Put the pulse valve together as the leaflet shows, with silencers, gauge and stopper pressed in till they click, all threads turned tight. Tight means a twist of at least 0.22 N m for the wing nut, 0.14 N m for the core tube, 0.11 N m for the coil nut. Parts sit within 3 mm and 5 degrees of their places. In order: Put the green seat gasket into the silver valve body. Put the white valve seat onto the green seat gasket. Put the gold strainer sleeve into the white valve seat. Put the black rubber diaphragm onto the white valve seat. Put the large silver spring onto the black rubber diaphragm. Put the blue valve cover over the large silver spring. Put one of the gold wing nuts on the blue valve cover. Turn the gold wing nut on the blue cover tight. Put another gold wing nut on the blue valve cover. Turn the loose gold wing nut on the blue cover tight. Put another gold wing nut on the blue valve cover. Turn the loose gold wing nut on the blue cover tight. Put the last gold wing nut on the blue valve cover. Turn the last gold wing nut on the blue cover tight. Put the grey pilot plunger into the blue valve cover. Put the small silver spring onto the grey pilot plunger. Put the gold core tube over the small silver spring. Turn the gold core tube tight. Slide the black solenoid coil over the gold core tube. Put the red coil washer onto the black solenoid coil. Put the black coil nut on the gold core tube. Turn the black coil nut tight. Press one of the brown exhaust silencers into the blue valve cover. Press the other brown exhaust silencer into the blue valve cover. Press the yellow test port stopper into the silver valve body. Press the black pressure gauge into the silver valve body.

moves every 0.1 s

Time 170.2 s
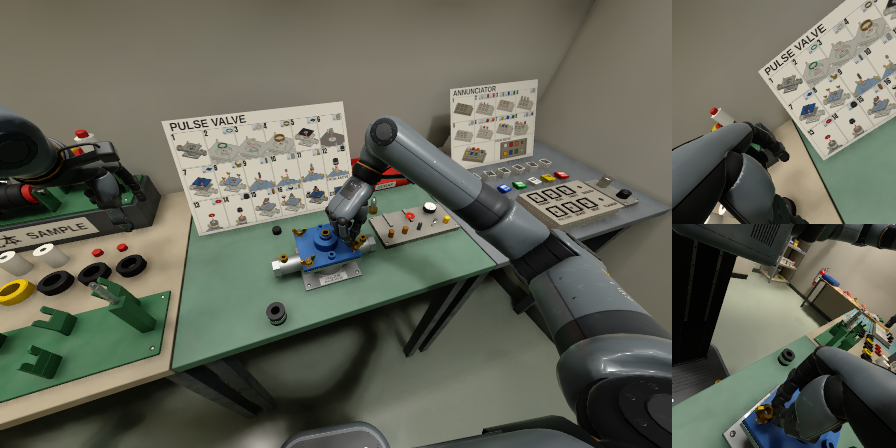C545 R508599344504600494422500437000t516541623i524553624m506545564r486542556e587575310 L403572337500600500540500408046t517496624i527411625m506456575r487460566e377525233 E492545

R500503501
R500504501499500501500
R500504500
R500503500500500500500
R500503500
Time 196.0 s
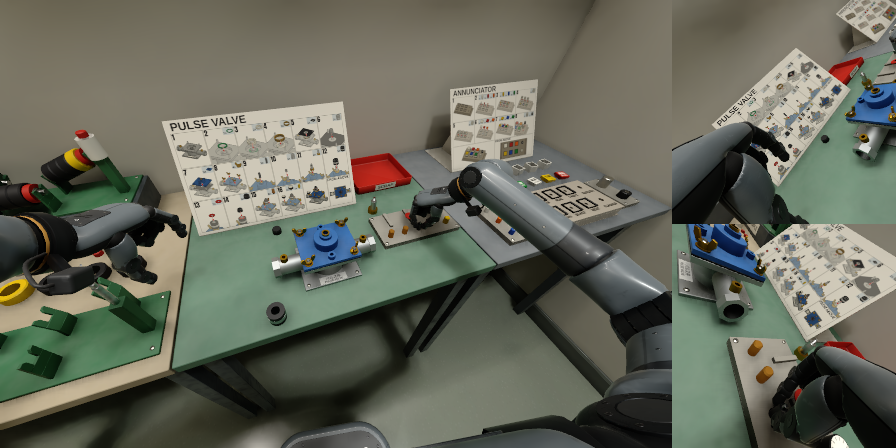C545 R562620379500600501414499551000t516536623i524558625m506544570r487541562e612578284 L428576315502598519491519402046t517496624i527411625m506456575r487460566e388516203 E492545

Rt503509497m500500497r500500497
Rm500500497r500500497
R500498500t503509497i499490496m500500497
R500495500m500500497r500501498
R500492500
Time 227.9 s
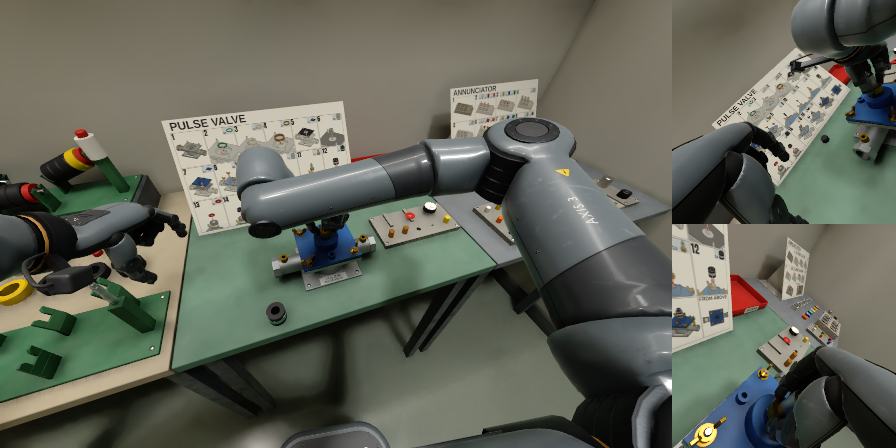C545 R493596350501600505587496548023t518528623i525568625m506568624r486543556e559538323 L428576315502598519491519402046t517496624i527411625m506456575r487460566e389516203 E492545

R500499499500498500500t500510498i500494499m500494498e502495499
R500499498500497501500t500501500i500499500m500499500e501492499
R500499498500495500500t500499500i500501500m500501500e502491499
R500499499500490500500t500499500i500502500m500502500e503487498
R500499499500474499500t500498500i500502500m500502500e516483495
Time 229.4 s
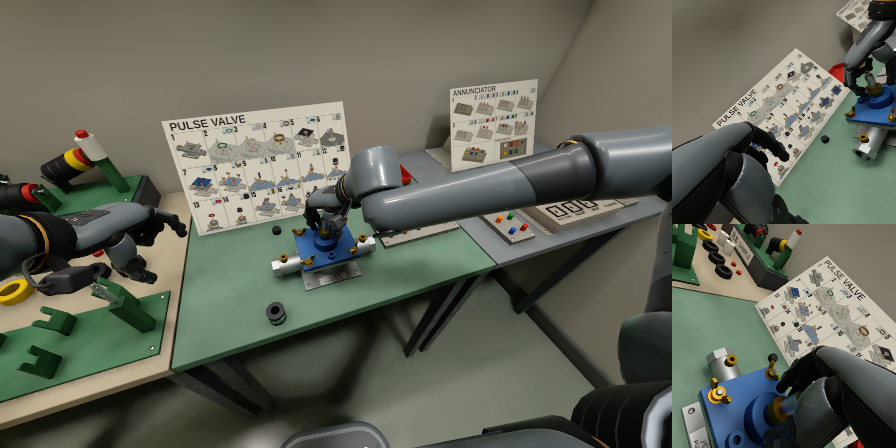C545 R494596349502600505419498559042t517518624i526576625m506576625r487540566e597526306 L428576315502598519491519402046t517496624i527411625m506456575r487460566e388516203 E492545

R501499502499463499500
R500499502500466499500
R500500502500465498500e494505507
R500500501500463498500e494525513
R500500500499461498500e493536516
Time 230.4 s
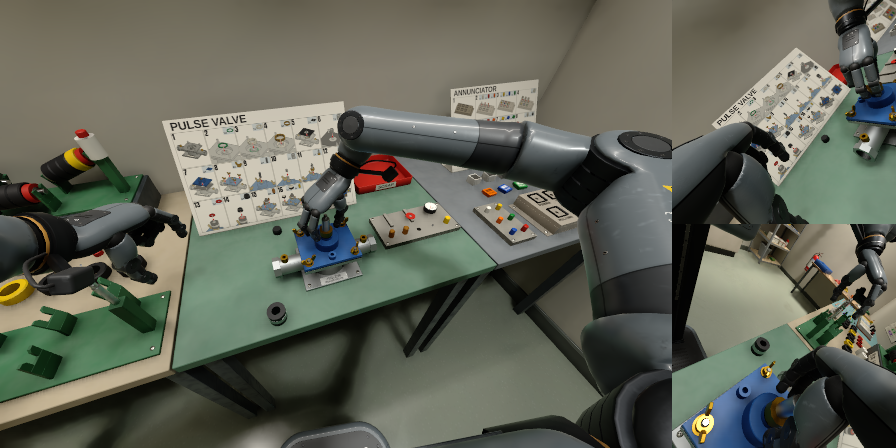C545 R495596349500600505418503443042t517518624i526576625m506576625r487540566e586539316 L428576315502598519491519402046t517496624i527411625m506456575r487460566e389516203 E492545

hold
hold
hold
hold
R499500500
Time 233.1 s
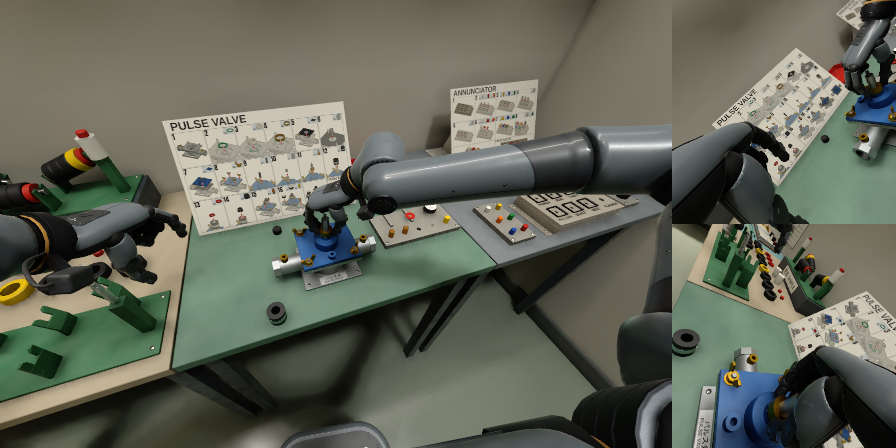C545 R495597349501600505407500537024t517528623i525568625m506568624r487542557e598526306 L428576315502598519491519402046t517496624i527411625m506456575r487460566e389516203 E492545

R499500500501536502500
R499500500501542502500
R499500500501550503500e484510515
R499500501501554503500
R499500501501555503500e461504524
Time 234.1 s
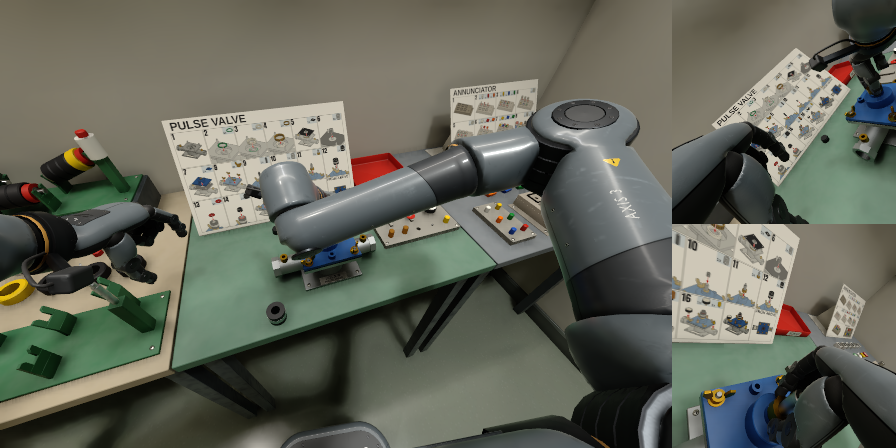C545 R494597349500600505561496579023t517528623i525568624m506568624r486543557e567531321 L428576315502598519491519402046t517496624i527411625m506456575r487460566e389516203 E492545

R500499499500516500500
hold
hold
R500499499500499500500t501514496i499491498m500492497
R500499499500497500500t500506499i500496499m500497499
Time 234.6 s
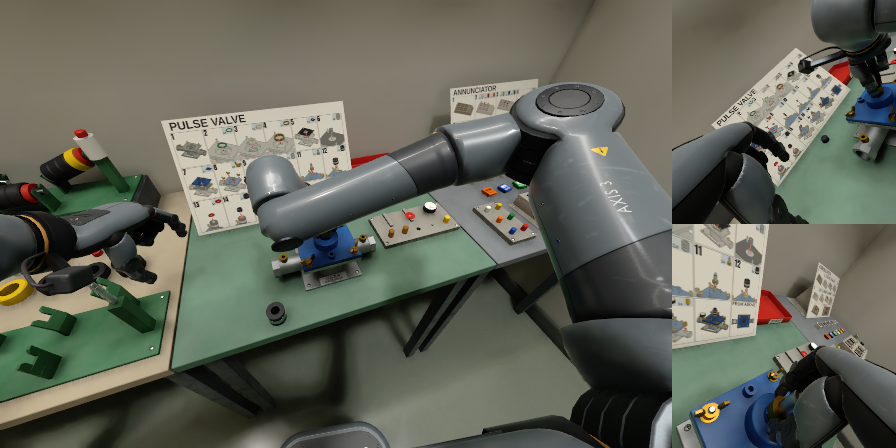C545 R493596349501600505571496570023t517528623i525568625m506568624r486543557e563528321 L428576315502598519491519402046t517496624i527411625m506456575r487460566e389516203 E492545

R500499499500495500500t500499500i500501500m500501500
R500500499500491499500i500501500m500501500
R500500499500473499500t500498500i500501500m500502500
R501500500500455498500t500498500i500502500m500502500e537492489
R501500499499446497500t500495500i500504500m500504500
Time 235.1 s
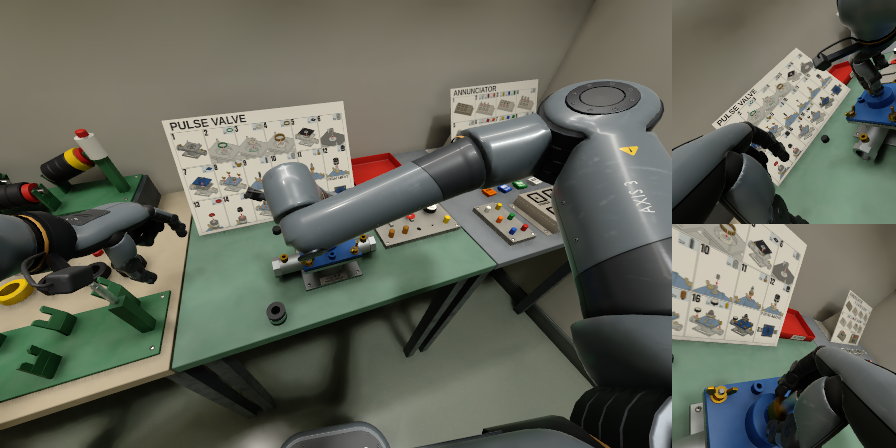C545 R494597349501600505538495592028t517526623i526570625m506571625r486543557e572526319 L428576315502598519491519402046t517496624i527411625m506456575r487460566e389516203 E492545

R502499499499445497500t499492500i501506500m500505500r500499505
R502500499499444498500e548500477
R502500499499445498500t500496501r500499505
R501500500500447498500r500499505e532496478
R502501500499450498500r500499505e519487482
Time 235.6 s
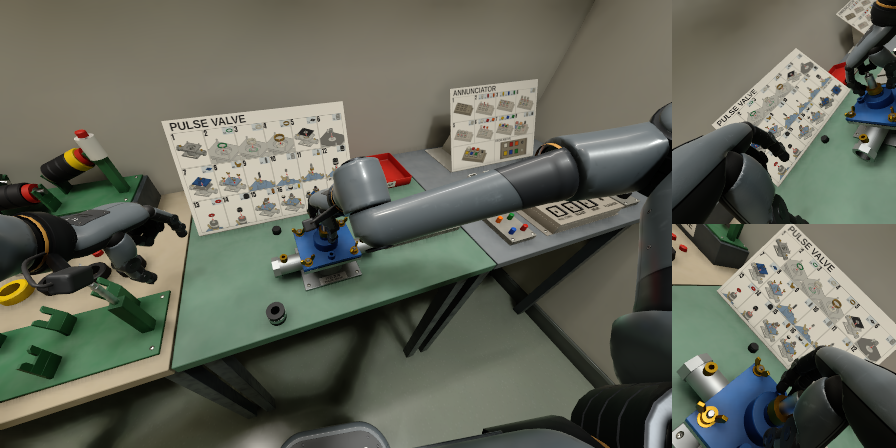C545 R494597349502600505442497581042t517518624i526576625m506576625r487541563e594525308 L428576315502598519491519402046t517496624i527411625m506456575r487460566e388516203 E492545

R501499501499456499500
R500498502499464500500
R501499502500468499500r500500501
R501499502500468499500
R500499501500467498500e496514509
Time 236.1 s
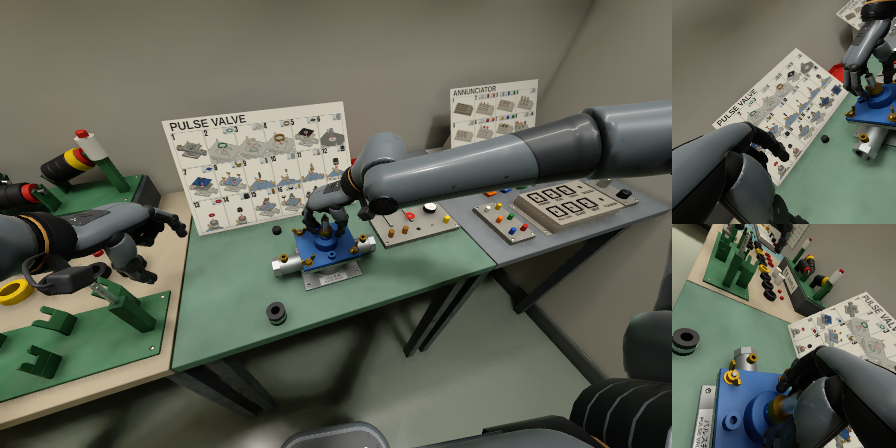C545 R495597349501600505403500525041t517518624i526576625m506576625r487540567e594519306 L428576315502598519491519402046t517496624i527411625m506456575r487460566e389516203 E492545

R500500500500466498500e499531513
R501502500499464498500
R501501500499457498500
R499500499499453498500t500499500
R499500499499467498500
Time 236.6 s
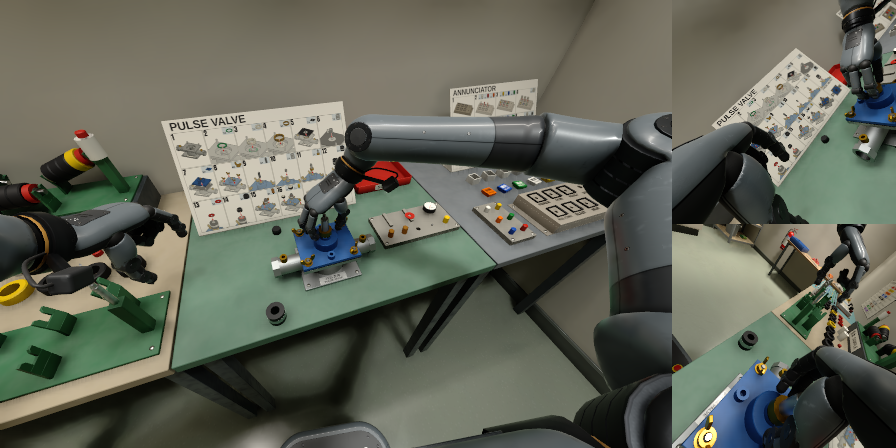C545 R495597349500600505412503453042t517518624i526576625m506576625r487540567e588534314 L428576315502598519491519402046t517496624i527411625m506456575r487460566e388516203 E492545

hold
R501500500500498499500
hold
Rt500504500i500497500m500497500
R500500500t500509500i499491500m500491500
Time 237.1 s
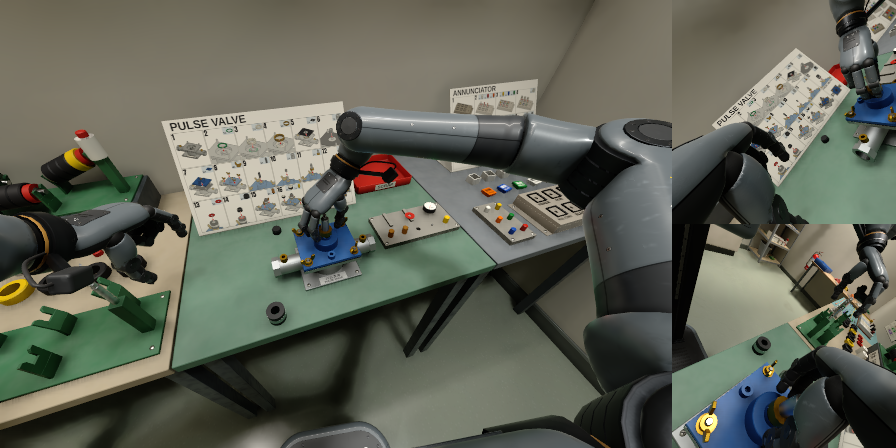C545 R495596349501600505418503444041t517518624i526576625m506576625r487540567e585535316 L428576315502598519491519402046t517496624i527411625m506456575r487460566e388516203 E492545

R501499500t500512500i499488500m500488500
Rt500506499i500497499m500497499r500500499
Rt501511497i500496499m500495498r500500497
Rt502517494i499493497m500492496
R501500500t502518495i499491498m500490497r500500497
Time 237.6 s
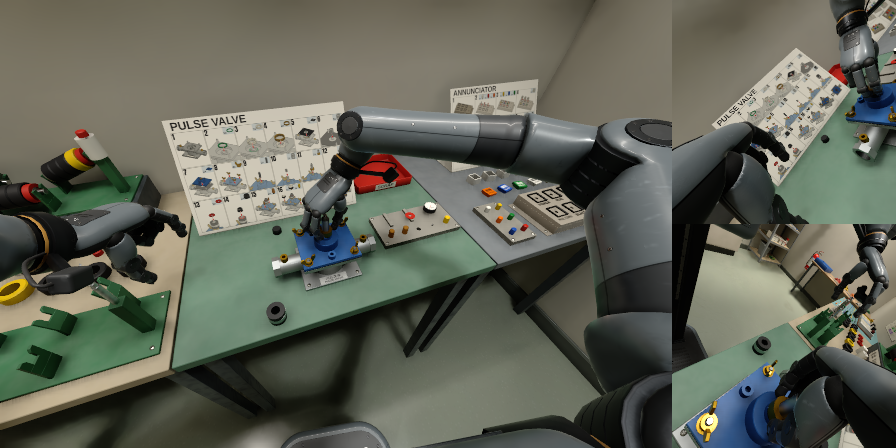C545 R495596349501600505417504444024t517528623i526569624m506570625r487540564e585535316 L428576315502598519491519402046t517496624i527411625m506456575r487460566e389516203 E492545

R500499499500501500500t501514496r500500497
R500499500500502500500t500510498i499493499m500491498r500500497
R500499500500503500500m500492497r500500497
R501499500500505501500t501511497r500500497
R501500500500506501500m500492497
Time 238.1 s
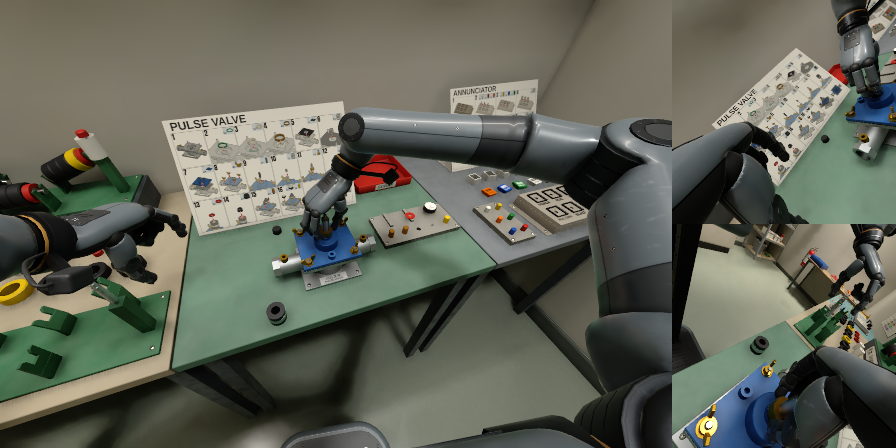C545 R495596349501600505415503448024t517528623i525568625m506569625r487541560e587535315 L428576315502598519491519402046t517496624i527411625m506456575r487460566e389516203 E492545

R501500500501509500500t502513496r500501497
R501500500501526501500t502515496i499493498m500491497
R501500501501542502500t502513496e523480481
R501499500501543502500t501515496i499491498m500490497r500501499e515468481
R501499500501537502500t501517495i499490497m500489496e505462483
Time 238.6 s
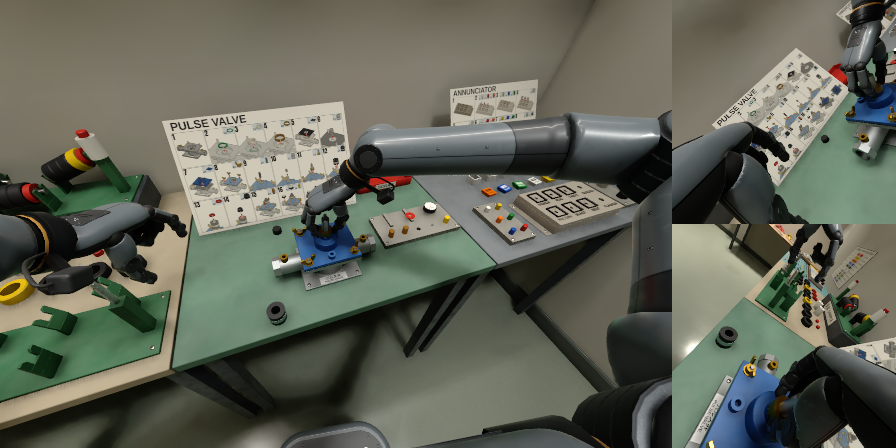C545 R495597349502600505400502496023t517529623i525568625m506570625r487542557e594527309 L428576315502598519491519402046t517496624i527411625m506456575r487460566e388516204 E492545

R501499501501532502500t501516495r500501499e500466486
R501499501500531502500
R501499501500531502500
R501499500501531502500
R501500500501533502500
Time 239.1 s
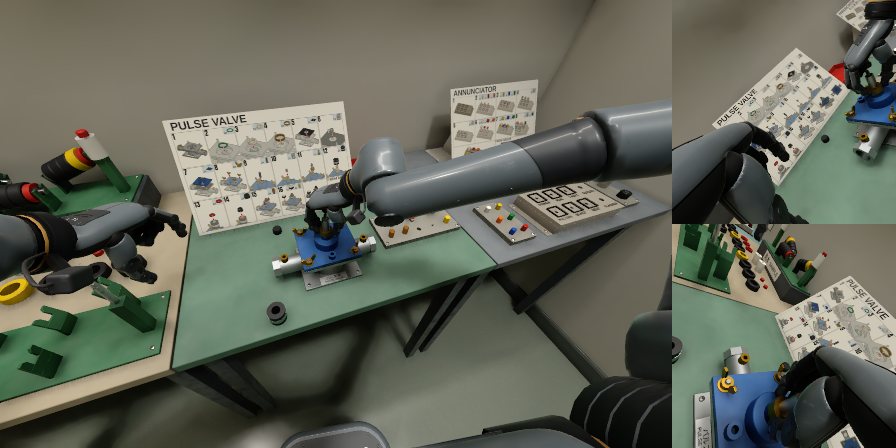C545 R495597348502600504414499551023t517529623i525568624m506570625r486543556e595519305 L428576315502598519491519402046t517496624i527411625m506456575r487460566e389516203 E492545

R501499501501540502500
R501499501501547503500e486505512
R500499501502552503500
R500499501502555503500
R501499501501556502500e455499522
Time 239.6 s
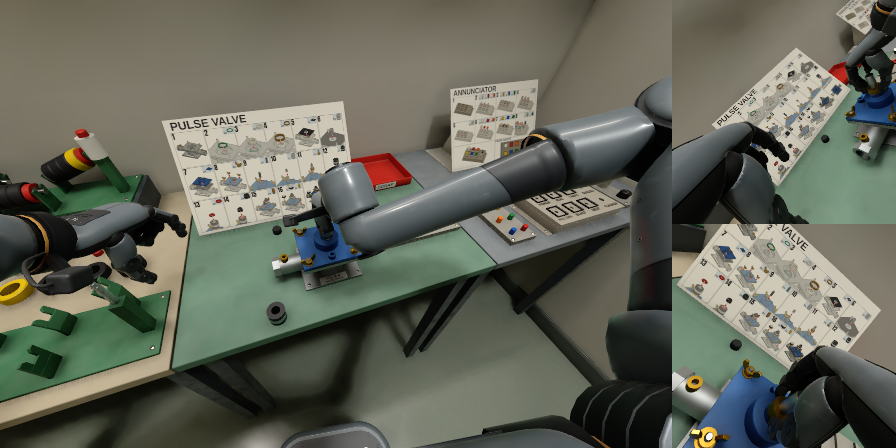C545 R494597349500600505484496599023t517529623i525568624m506569625r486543556e585522312 L428576315502598519491519402046t517496624i527411625m506456575r487460566e389516203 E492545

R501499501501555502500
R501499501501554502500e452501516
R502499500501553502500
R502499499501537501500
R502499499
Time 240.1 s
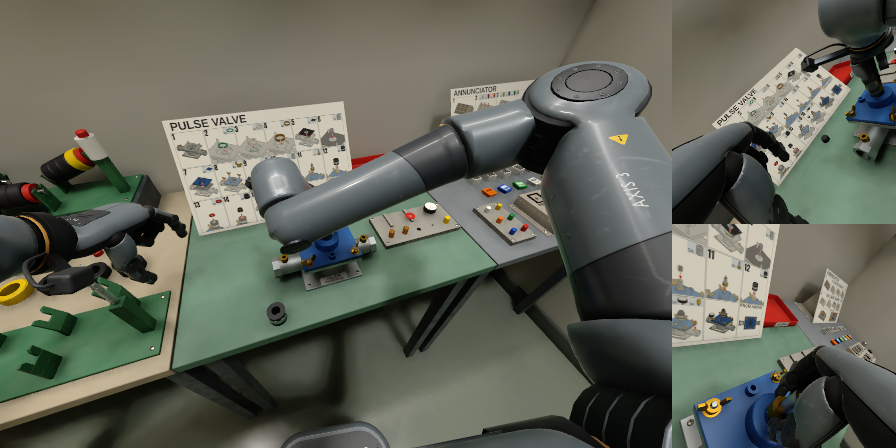C545 R494597349500600505569496572023t517528623i525568624m506569624r486543556e563524320 L428576315502598519491519402046t517496624i527411625m506456575r487460566e389516203 E492545

hold
R502499498500500500500
R502499499
R501500499
R501499499
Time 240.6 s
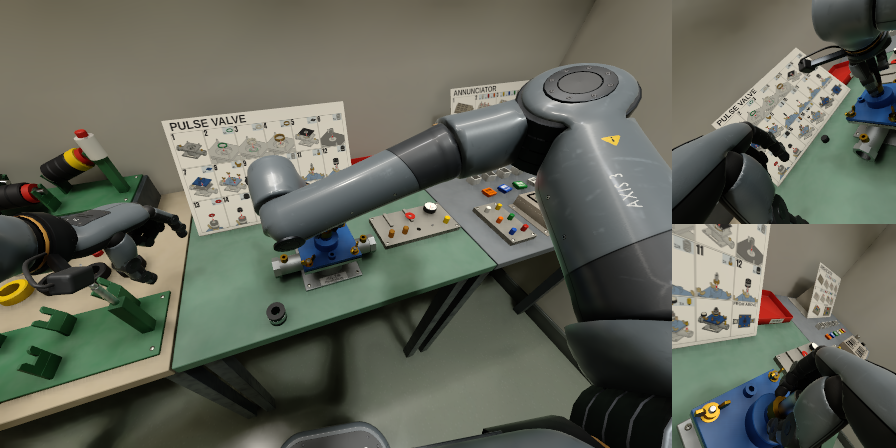C545 R494597349500600505571496571023t517528623i525568624m506569624r486543556e562524320 L428576315502598519491519402046t517496624i527411625m506456575r487460566e389516203 E492545

R501499499
hold
R500500499500500500500
hold
R501499499
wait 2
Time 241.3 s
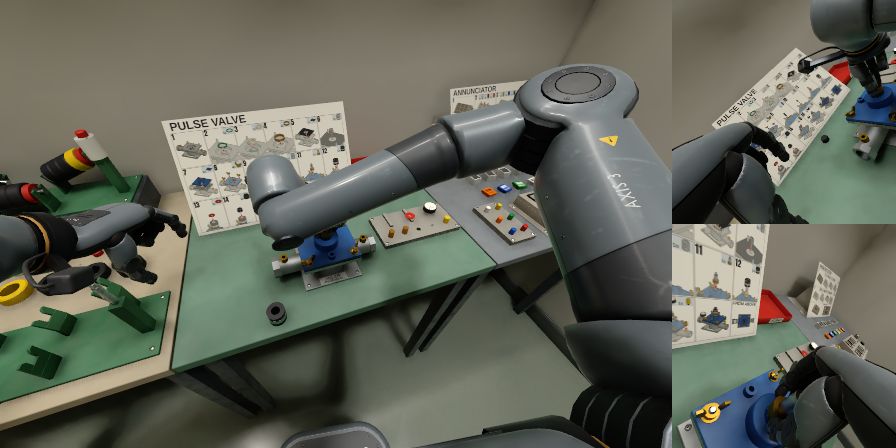C545 R494597349500600505571496570023t517528623i525568624m506569624r486543556e562524320 L428576315502598519491519402046t517496624i527411625m506456575r487460566e389516203 E492545

R502499499500498500500t500509498i500495499m500494498
R502499498501496500500t500501500i500499500m500499500
R502499498501494499500t500499500i500501500m500501500
R502499499500490499500t500499500i500501500m500502500
R501500499500473499500t499498500i500502500m500502500
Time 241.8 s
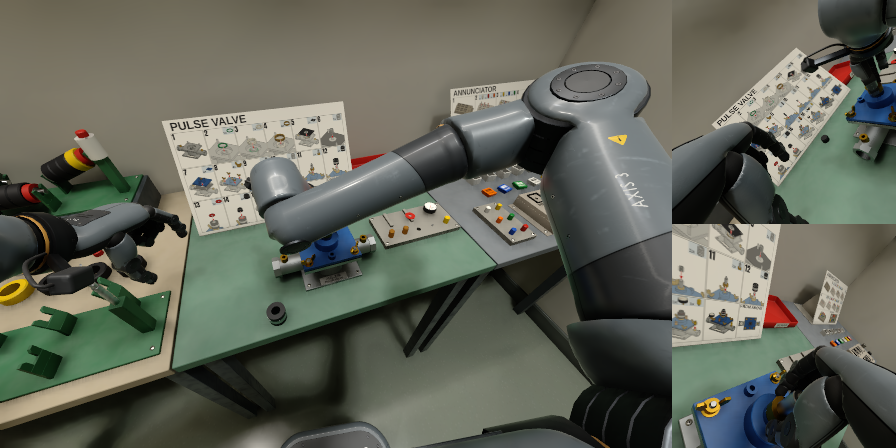C545 R494597349501600505562496579028t518526623i526570625m506571625r486543556e564524320 L428576315502598519491519402046t517496624i527411625m506456575r487460566e389516203 E492545

R501500499500454498500t499498500i500502500m500503500e538493489
R502500499499445497500t499492500i501506500m500505500r500499503
R502499498499444498500i500505500r500498506
R502500498500443498500r500498508e550501477
R502500499500444498500
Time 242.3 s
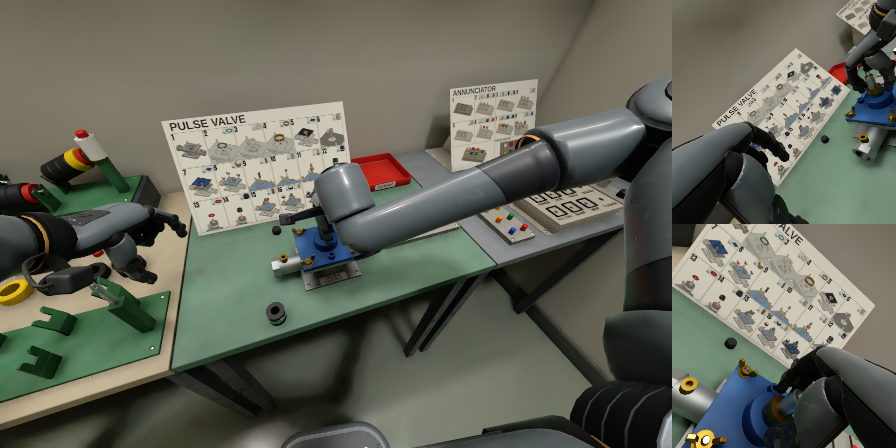C545 R494597349501600505469496595041t517518623i526576625m506576625r487540563e586522312 L428576315502598519491519402046t517496624i527411625m506456575r487460566e388516203 E492545

R501499499500447498500r500500505
R501500499500449498500r500500503e519488482
R501499499500455499500
R500498500500464499500
R500499501500469499500
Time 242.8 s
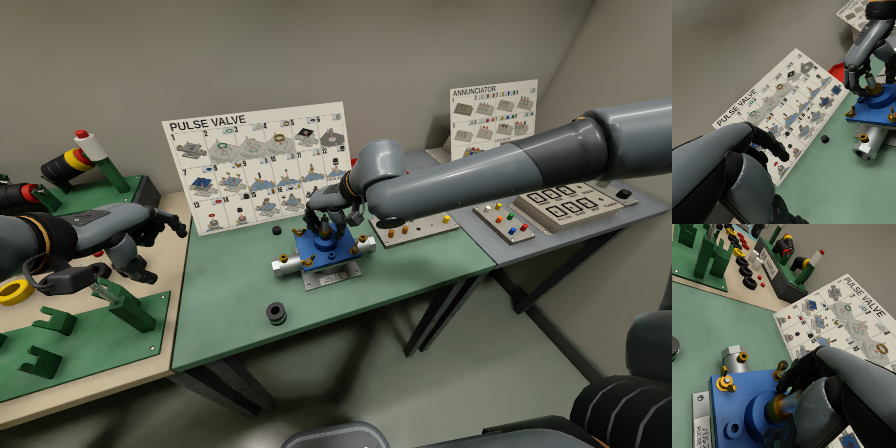C545 R495597349502600505410499543041t517518623i526576625m506576625r487540566e594517305 L428576315502598519491519402046t517496624i527411625m506456575r487460566e388516203 E492545

R501499502500470499500e496498502
R500499501500469499500e501518508
R500500499499467498500e503533513
R501501499499466498500e500538515
R501501500499460498500
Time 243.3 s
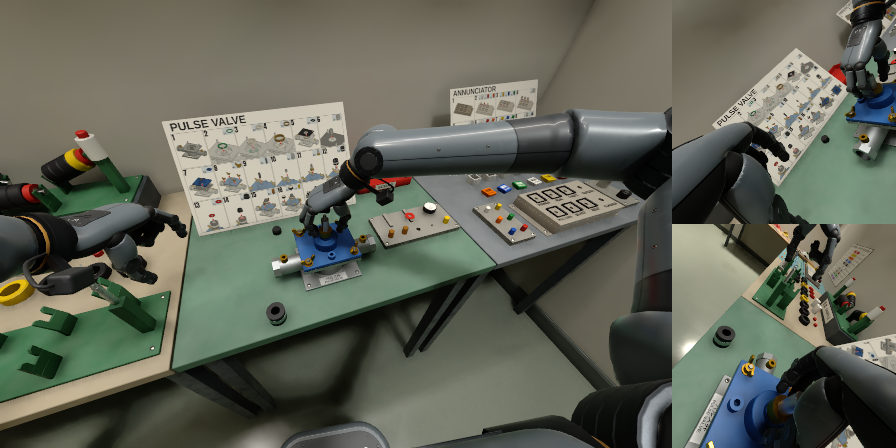C545 R495597349501600505401502484041t517518623i526576625m506576625r487540566e593527309 L428576315502598519491519402046t517496624i527411625m506456575r487460566e388516203 E492545

R500501500499452498500
R499499500499463499500
R499500500500483499500
hold
hold
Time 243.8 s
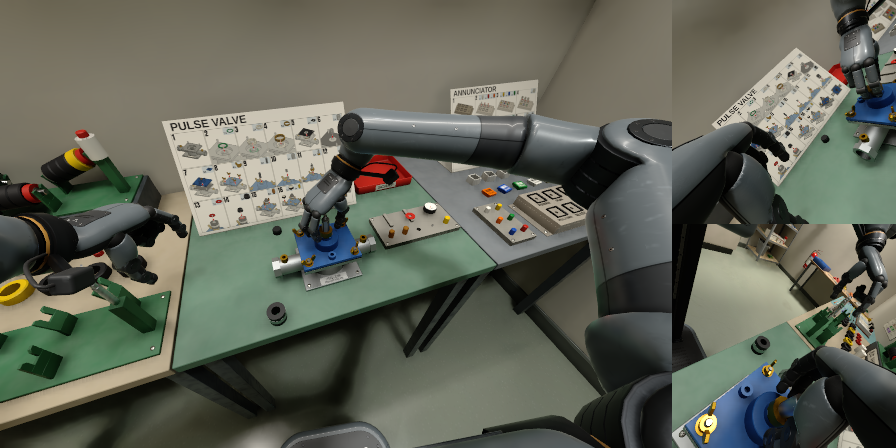C545 R495597349501600505417503445041t517518623i526576625m506576625r487540566e586535315 L428576315502598519491519402046t517496624i527411625m506456575r487460566e389516203 E492545

hold
R500500500
Rt500503500i500496500m500496500
R499500500t500509500i499491500m500490500
Rt500511500i499488500m500488500
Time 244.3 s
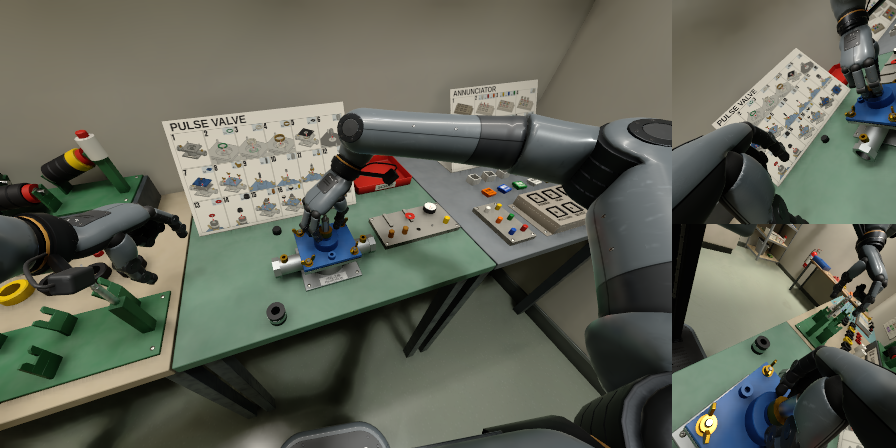C545 R495597349501600505417504445031t517523623i526570625m506570625r487540566e586535315 L428576315502598519491519402046t517496624i527411625m506456575r487460566e389516203 E492545

Rt500502500i500499500m500499499
Rt501506499i500498499m500497498r500500498
R501501501t502514497i500495498m500494497r500500497
Rt501515496
R500500500500501500500t501512497i499493499m500492498r500500497
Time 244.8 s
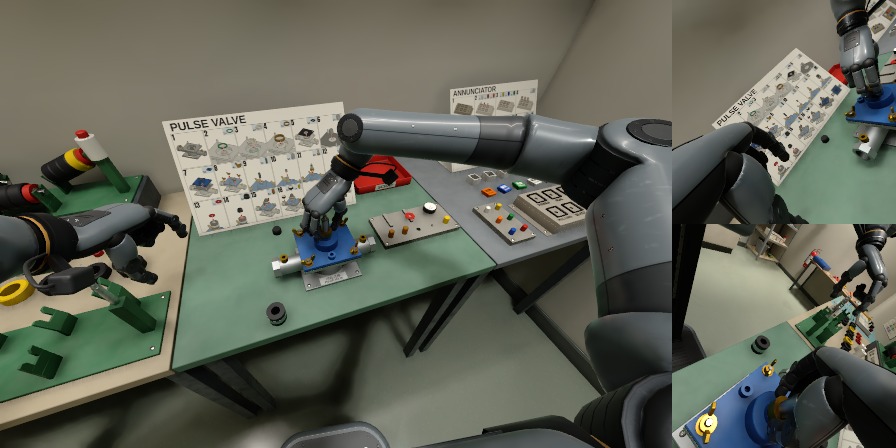C545 R495597349501600505416504445024t517528623i525568624m506569624r487540564e586535316 L428576315502598519491519402046t517496624i527411625m506456575r487460566e388516203 E492545

R500500500500502500500r500500497
R500500500500503500500
R500500500500505500500r500500497
R500500500500506501500
R500500500500512501500
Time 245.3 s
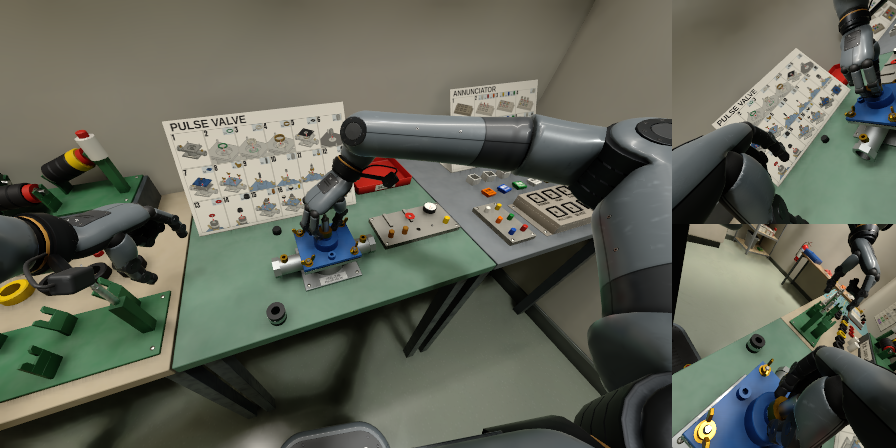C545 R495597349500600505412503453024t517527623i525567625m506568624r487540559e587535315 L428576315502598519491519402046t517496624i527411625m506456575r487460566e388516203 E492545

R501500500500529501500r500501498e517486487
R500500500501542501500
R500500500501541502500t501514496i499492497m500491497r500501498e514468481
R501500500501535503500t501516496i499491498m500490497r500501498e503460483
R501500501501532502500t502518495i499490497m500489496r500501499
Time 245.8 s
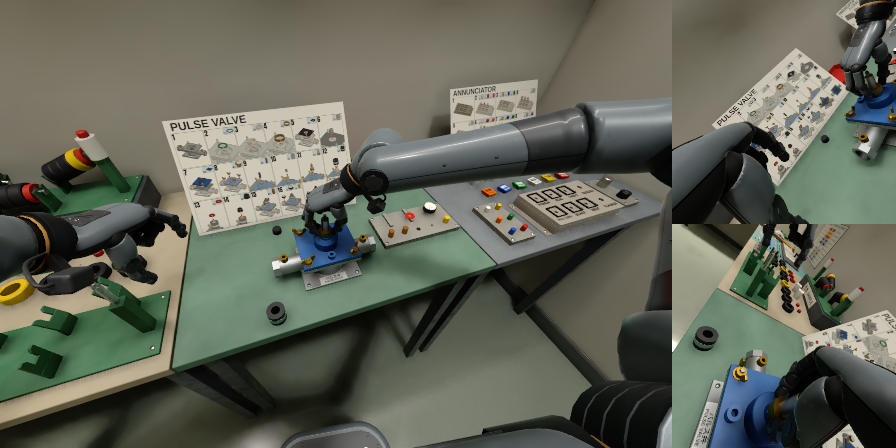C545 R495597349501600505402500517023t517528623i525567625m506568625r487542557e593521307 L428576315502598519491519402046t517496624i527411625m506456575r487460566e388516204 E492545

R501499501500531502500t502517495r500501499
R500500500500530502500
R500500500501530502500
R500500500501533502500
R500500500501542502500e494509509
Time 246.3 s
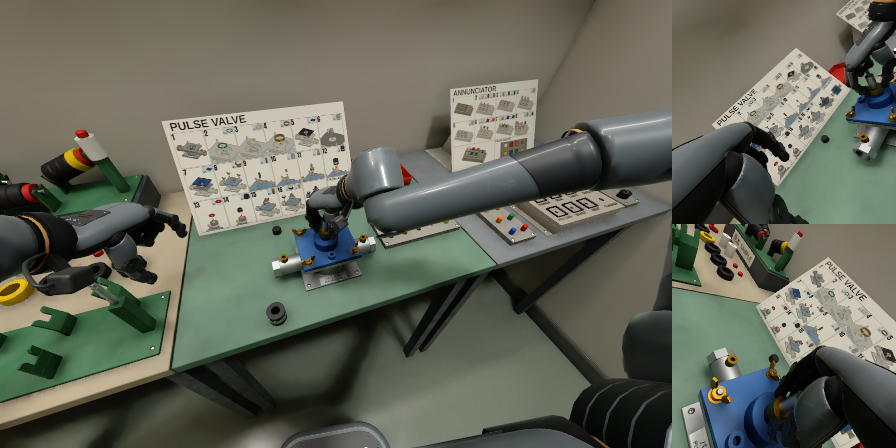C545 R494597349501600505428497570023t517528623i525567624m506568625r486543556e595520305 L428576315502598519491519402046t517496624i527411625m506456575r487460566e389516203 E492545

R500500500501550502500
R499500500501554503500e470501520
R499500501501555503500
R500499501501555503500e454499521
R500499501501554502500
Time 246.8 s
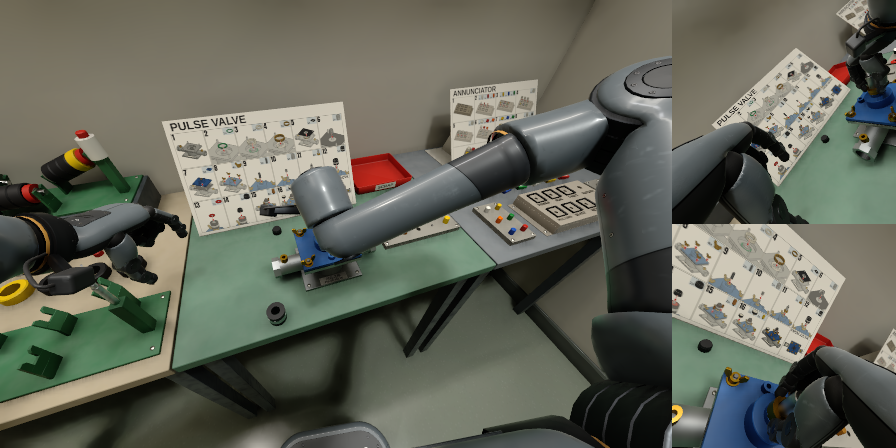C545 R494597349500600505520495598023t517528623i525567624m506568625r486543556e578521315 L428576315502598519491519402046t517496624i527411625m506456575r487460566e389516203 E492545

R500500501500554502500e452503515
R500500500500549502500
R500499499501529501500
R500499499501510500500
hold
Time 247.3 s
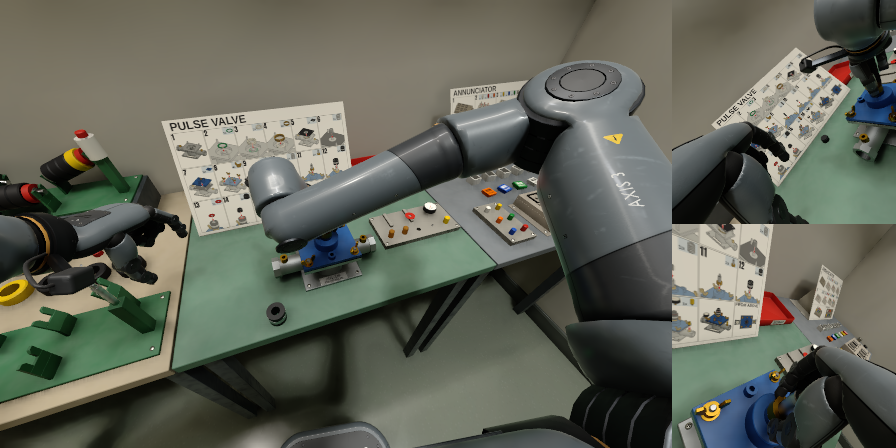C545 R494597349500600505569496572023t517528623i525567624m506568625r486543556e562523320 L428576315502598519491519402046t517496624i527411625m506456575r487460566e389516203 E492545

Rt501511497i500493498m500492497
Rt501508498i500495499m500494498
R501499499500498500500t500502500i500498500m500498500
R501499499500497500500t500499500i500501500m500501500
R500500499500495499500t500499500i500501500m500501500
R500500499500489499500t500499500i500502500m500502500
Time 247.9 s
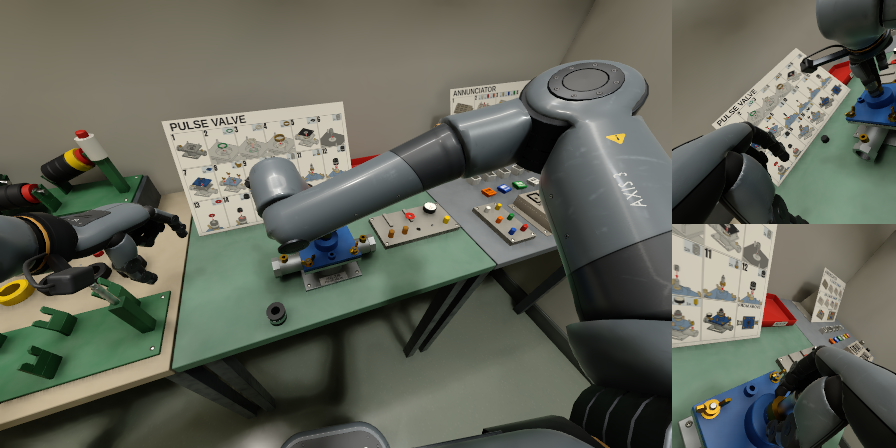C545 R494597349501600505566496575027t517526623i526569625m506570625r486543556e563523320 L428576315502598519491519402046t517496624i527411625m506456575r487460566e388516203 E492545

R501500499500472499500t500498500i500502500m500502500e522493493
R501500499500455498500t500494500i501506499m500506499r500499502
R501499499500447498500t500493500m500506499r500499505
R502500499499445498500t500494500i500504500m500504500r500499505e549499481
R502500499499445497500r500499505
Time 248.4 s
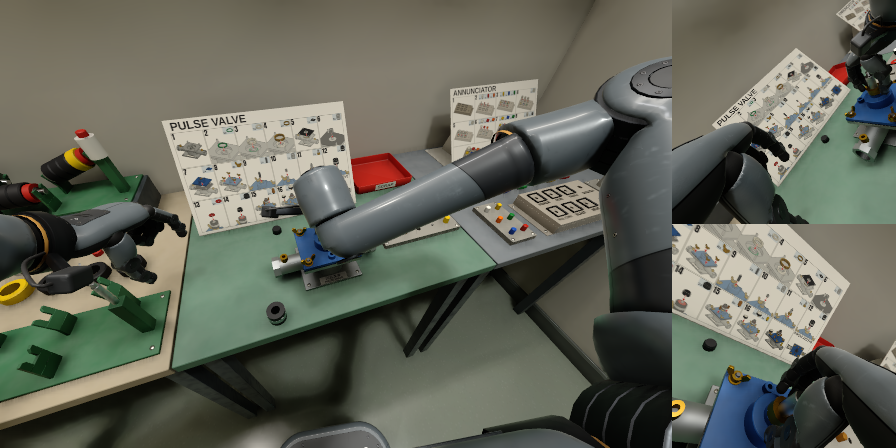C545 R494597349501600505495495600039t517520623i526575624m506576624r487542560e581521314 L428576315502598519491519402046t517496624i527411625m506456575r487460566e388516203 E492545

R502500499500446497500r500499505
R502501500499446498500r500499505e531498479
R502500500499448498500e515486483
R501498501500457499500
R500498502500466500500
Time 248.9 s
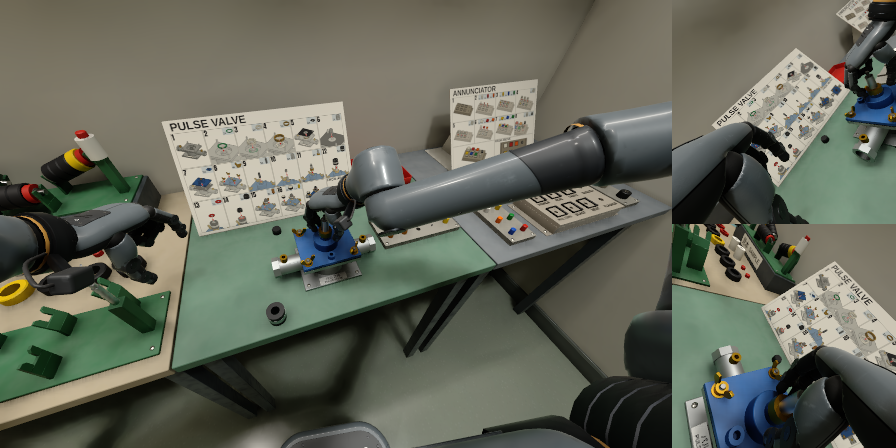C545 R494597348502600505416499554041t517518623i526576625m506576625r487540566e594517305 L428576315502598519491519402046t517496624i527411625m506456575r487460566e388516203 E492545

R500499502499471499500
R501500502500472498500e495502504
R500500501500470498500e502523510
R501501500499468499500e505537513
R501500500499465499500e499539516
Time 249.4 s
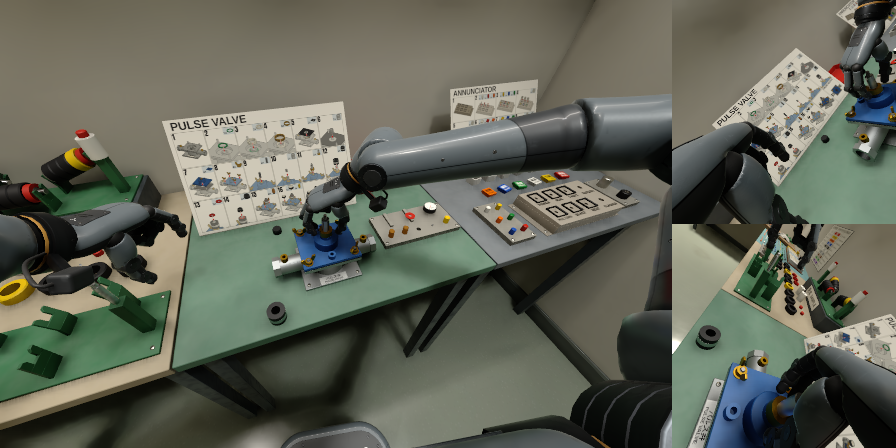C545 R495597349501600505400501502041t517518623i526576625m506576625r487540566e593523308 L428576315502598519491519402046t517496624i527411625m506456575r487460566e389516203 E492545

R501501500499458498500
R500500500499453497500
R499500499499468498500
hold
R501500499501498500500
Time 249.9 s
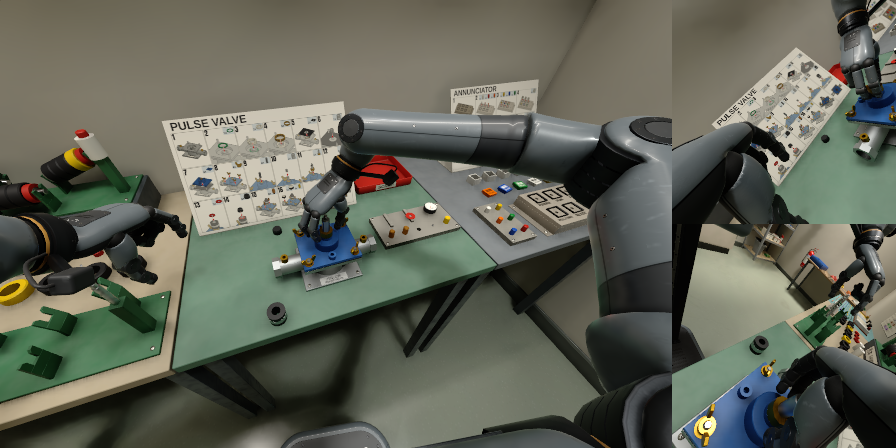C545 R495597349501600504416503446041t517518623i526576625m506576625r487540566e586534315 L428577315502598519491519402046t517496624i527411625m506456575r487460566e389516203 E492545

hold
hold
R499500501t500502501i500497500m500497500
Rt500508501i499492500m500491500
Rt500511500i499489500m500488500
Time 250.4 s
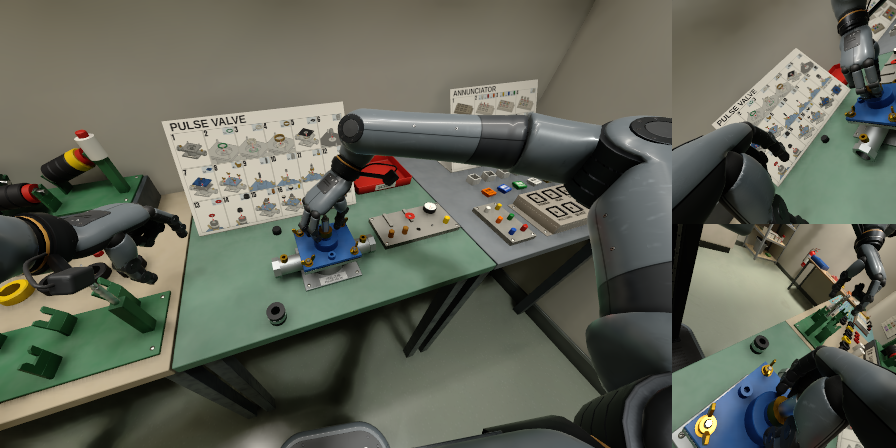C545 R495597349500600505416503446036t517520624i526573625m506573625r487540566e586534315 L428576315502598519491519402046t517496624i527411625m506456575r487460566e389516203 E492545

R501500500t500504499i500498499m500498499
Rt500509498i500496499m500496498r500500498
Rt501516496i499493498m500493497r500500497
Rt502519495i499490498m500490497
Rt501511497i499493498m500493498r500500497
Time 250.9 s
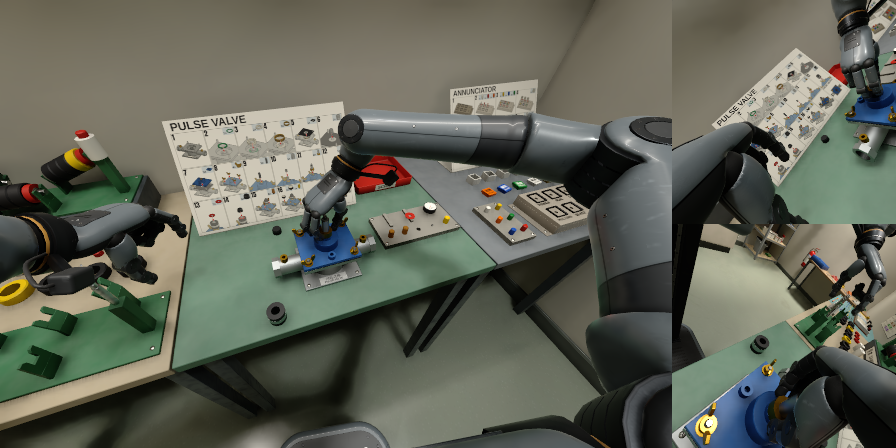C545 R495597349500600505416503446024t517528623i525568624m506569624r487540564e586534315 L428576315502598519491519402046t517496624i527411625m506456575r487460566e388516203 E492545

Rt501511497i499493498m500492497r500500497
hold
Rm500492498r500500497
R500499500500501500500
R500499500500502500500
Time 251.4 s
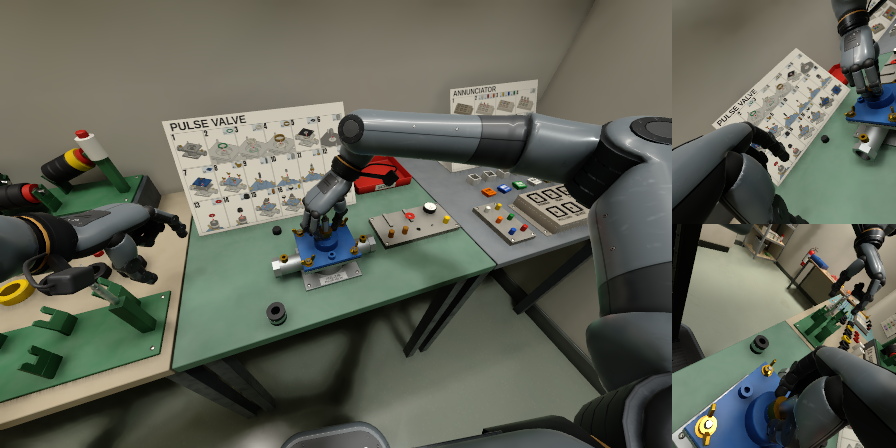C545 R495597349500600505415503447024t517527623i525568624m506568625r487540559e586534315 L428576315502598519491519402046t517496624i527411625m506456575r487460566e389516203 E492545

R500500500500504500500r500501498
R500500500500505500500
R500499500500505500500
R500500501500509500500r500501499
R501500501500525501500e515487488
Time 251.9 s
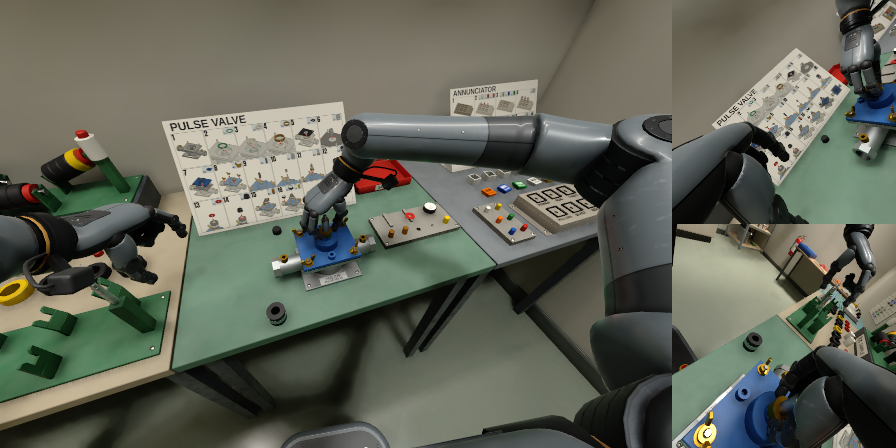C545 R495597349501600505409503459024t517527623i525568624m506568625r487542557e588534314 L428576315502598519491519402046t517496624i527411625m506456575r487460566e389516203 E492545

R501500500501541502500t501514496i499492498m500492497r500501499
R501499500501542502500t501516495i499491498m500491496r500501499e515469481
R500499501501535503500t501518495i499490498m500490496e503462484
R500500501501531502500m500489496e497464487
R501499501501529502500
